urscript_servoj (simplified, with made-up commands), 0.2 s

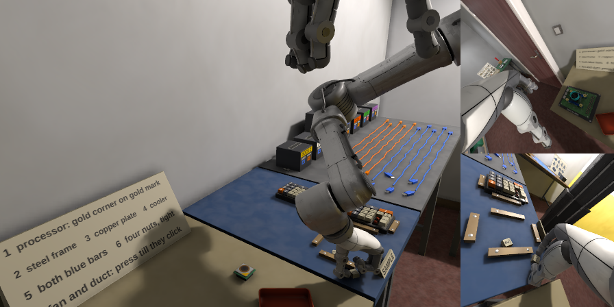R joints 45 42 -72 100 92 -90 -112, 439 -190 5, 0 0 -100, -99 10 0, 11, tips 17 31 122, 18 70 124, 7 47 80, -11 43 71. L joints 98 46 -63 85 -108 88 -121, 673 48 521, 0 0 -100, -100 0 0, 104, tips 9 10 133, 25 -112 135, 6 -113 135, -11 -113 131. Torso joints 862. Base. Camera 874 288 542, -28 -89 -36, -95 32 -4
right: servoj([0.7900, 0.7315, -1.2557, 1.7397, 1.5994, -1.5649, -1.9486])
right: rq_move(229)
right: set_thumb([0.017, 0.031, 0.122])
right: set_index([0.018, 0.070, 0.124])
right: set_middle([0.007, 0.047, 0.080])
right: set_ring([-0.011, 0.043, 0.071])
left: servoj([1.7118, 0.8017, -1.0937, 1.4899, -1.8926, 1.5378, -2.1076])
left: rq_move(0)
left: set_thumb([0.009, 0.010, 0.133])
left: set_index([0.025, -0.112, 0.135])
left: set_middle([0.006, -0.113, 0.135])
left: set_ring([-0.011, -0.113, 0.131])
set_torso([0.862])
set_base([0.000, 0.000, 0.0000])

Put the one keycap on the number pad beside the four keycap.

right: servoj([0.7900, 0.7318, -1.2559, 1.7414, 1.5981, -1.5642, -1.9474])
right: rq_move(236)
right: set_thumb([0.017, 0.034, 0.122])
right: set_index([0.018, 0.066, 0.124])
right: set_ring([-0.010, 0.043, 0.071])
set_base([0.000, 0.000, 0.0002])
